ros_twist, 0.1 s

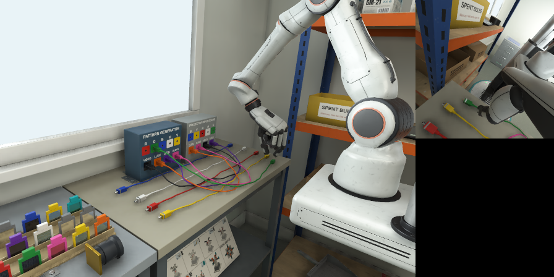R 412 -210 64, 2 -15 -99, -99 -11 0, 5, tips 21 48 176, 22 85 178, 9 62 105, -14 57 94, -31 55 84. Base. Camera 6 783 427, 56 -77 -30, -79 -61 6

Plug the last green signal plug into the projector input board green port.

twist: {linear: {x: 0.000, y: -0.069, z: -0.041}, angular: {x: 0.00, y: 0.00, z: -0.04}}
gripper: {position: 0.008}
thumb: {thumb_x: 0.000, thumb_y: 0.000, thumb_z: 0.000}
index: {index_x: 0.000, index_y: 0.000, index_z: 0.000}
middle: {middle_x: 0.000, middle_y: 0.000, middle_z: 0.000}
ring: {ring_x: 0.000, ring_y: 0.000, ring_z: 0.000}
little: {little_x: 0.000, little_y: 0.000, little_z: 0.000}
cmd_vel: {linear: {x: 0.000, y: 0.000}, angular: {z: 0.00}}
